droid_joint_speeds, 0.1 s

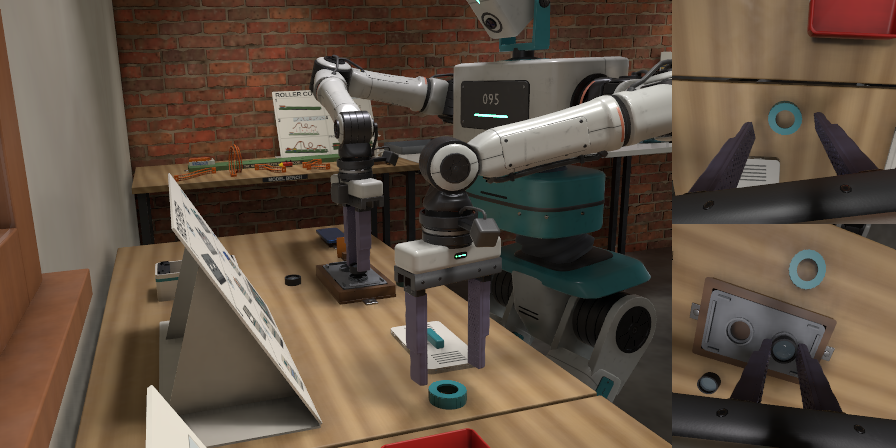R joints 104 18 -111 99 -79 72 -103, 429 -45 60, 0 0 -100, 0 100 0, 33. L joints 99 54 -111 78 -82 78 -67, 526 386 49, 0 0 -100, 100 1 0, 78. Torso joints 317. Base. Camera 965 995 416, -42 -88 -23, -90 44 -4

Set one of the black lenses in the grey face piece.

[-0.05, -0.01, -0.03, -0.01, -0.05, -0.05, 0.01, 0.77, 0.00, 0.00, 0.00, 0.00, 0.00, 0.00, 0.00, 0.39, 0.000, 0.000, 0.000, 0.00]
